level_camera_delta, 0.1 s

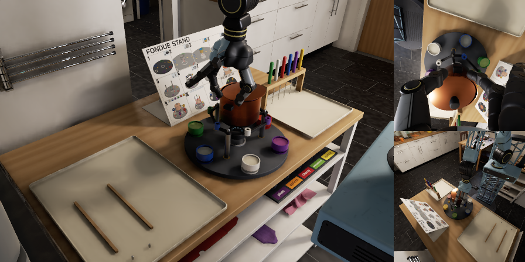R 93 490 891, -4 100 3, -82 -5 57, 42, tips 0 -38 175, 30 120 162, 0 28 177, -30 121 160. Camera 727, 0 57 82, 100 0 0

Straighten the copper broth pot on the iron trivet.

R500501500500500500502t500503500i500504496m500505501r500503497
